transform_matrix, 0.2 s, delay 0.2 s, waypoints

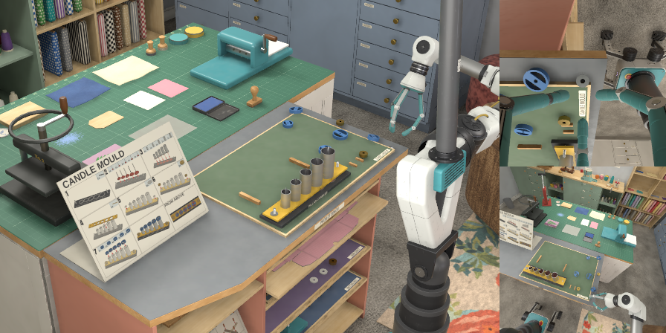R 392 -437 932, 0 48 -88, -88 42 23, 43, tips 0 -28 199, 24 14 200, -24 14 200. Base. Camera -685 1619 2275, 54 -64 -55, -76 -65 1
matrix: -0.483 -0.876 0.003 0.392 -0.766 0.424 0.483 -0.437 -0.424 0.231 -0.876 0.932; gripper: 0.043; thumb: 0.000 -0.028 0.199; index: 0.024 0.014 0.200; middle: -0.024 0.014 0.200
base: 0.000 0.000 0.000

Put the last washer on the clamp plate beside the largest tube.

matrix: -0.484 -0.875 0.002 0.392 -0.765 0.425 0.484 -0.440 -0.425 0.232 -0.875 0.924; gripper: 0.042; index: 0.024 0.013 0.200
